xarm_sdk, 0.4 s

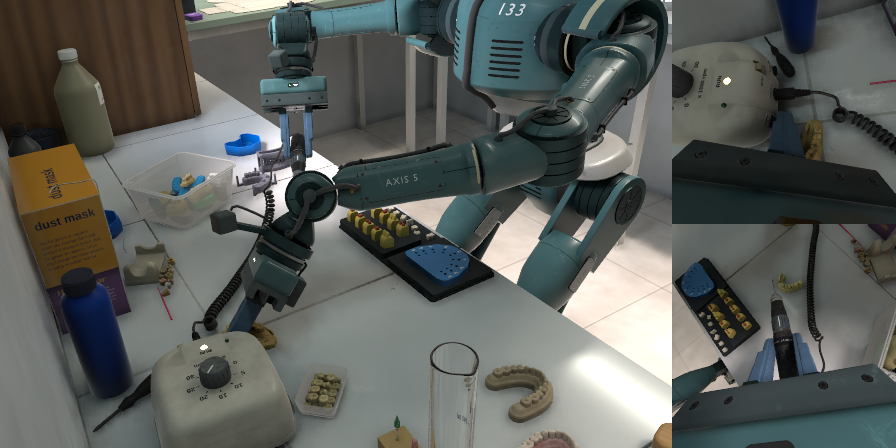R 496 -33 120, 26 49 -83, 89 -46 1, 25. L 746 257 24, 67 9 -74, -26 -90 -34, 0. Base. Camera 894 839 515, -41 -77 -49, -87 50 -6
right.set_servo_cartesian([495.7, -33.3, 119.9, 179.1, -33.8, 63.2])
right.set_gripper_position(195)
left.set_servo_cartesian([746.1, 256.8, 24.4, -155.1, -35.5, -30.9])
left.set_gripper_position(0)
base.move(0.0, 0.0, 0.0)

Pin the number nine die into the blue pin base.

right.set_servo_cartesian([522.2, -38.4, 60.9, 179.6, -39.4, 59.8])
right.set_gripper_position(0)
left.set_servo_cartesian([733.3, 238.5, 52.7, -154.8, -35.2, -30.7])
left.set_gripper_position(2)
base.move(0.0, 0.1, 0.0)
